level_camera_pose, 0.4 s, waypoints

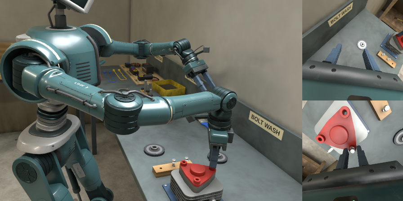R 214 477 716, -1 100 1, 14 -1 99, 24. L 254 357 1078, 54 71 -46, -65 1 -76, 60. Base. Camera 606, 2 37 93, 100 -5 0
R553619429499600501514499599024 L563589520554571454435501424060 B500500500

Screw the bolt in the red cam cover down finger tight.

R553619429499600501513499599000 L564589520555570455435501424060
